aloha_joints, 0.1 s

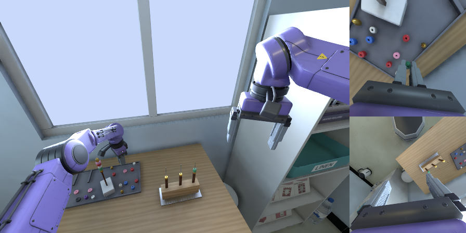R joints 140 24 69 80 90 125 -172, 479 -100 448, 0 0 -100, 0 100 0, 94. L joints 103 27 11 42 1 -71 -27, 628 455 58, 1 0 -100, 53 85 0, 14. Torso joints 719. Base. Camera 138 23 699, 83 21 -51, 24 -97 0
[1.797, 0.465, 0.196, 0.741, 0.015, -1.247, -0.467, 0.15, 2.439, 0.424, 1.198, 1.395, 1.567, 2.174, -3.009, 1.00, 0.719, 0.000, 0.000, 0.000]

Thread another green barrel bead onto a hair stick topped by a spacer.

[1.989, 0.401, 0.152, 0.974, -0.017, -1.206, -0.357, 0.00, 2.439, 0.425, 1.198, 1.395, 1.567, 2.174, -3.009, 1.00, 0.719, 0.000, 0.000, 0.000]
